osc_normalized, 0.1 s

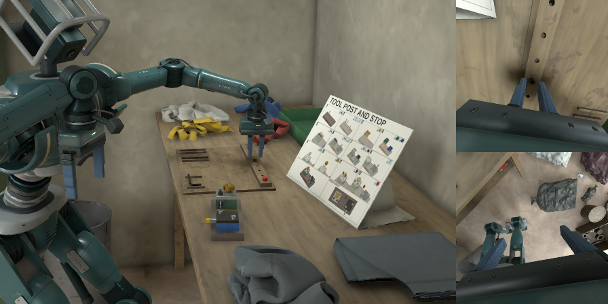R 290 -331 1059, 0 0 -100, 0 -100 0, 110. L 467 523 852, -2 1 -100, -93 -37 2, 24. Base. Camera 857 -1369 1519, -24 92 -32, 97 25 0

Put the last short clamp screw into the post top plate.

[0.000, 0.000, 0.000, 0.000, 0.000, 0.000, -1.00, 0.000, 0.000, -0.006, 0.000, 0.000, 0.000, 0.56, 0.000, 0.000, 0.000]
